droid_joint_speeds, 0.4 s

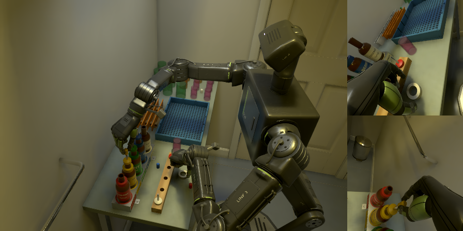R joints 84 17 -75 87 -114 65 -154, 549 58 240, 5 6 -100, 71 70 8, 2, tips 16 36 125, 15 60 126, 7 45 64, -10 42 57, -22 41 52. L joints 53 33 -83 125 37 -63 32, 329 -11 46, 0 1 -100, -50 86 1, 41, tips 15 -8 124, 15 -85 125, 6 -44 75, -10 -40 66, -21 -39 59. Torso joints 435. Base. Camera 410 800 1021, -3 -77 -64, -100 2 2

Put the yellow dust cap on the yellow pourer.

[-0.04, 0.00, -0.03, 0.00, -0.04, -0.04, 0.01, 1.00, 0.000, 0.000, 0.000, 0.000, 0.000, 0.000, 0.000, 0.000, 0.000, 0.000, 0.000, 0.000, 0.000, 0.000, 0.000, 0.00, 0.00, 0.00, 0.00, 0.00, 0.00, 0.00, 0.58, 0.000, 0.000, 0.000, 0.000, 0.000, 0.000, 0.000, 0.000, 0.000, 0.000, 0.000, 0.000, 0.000, 0.000, 0.000, 0.000, 0.000, 0.000, 0.000]
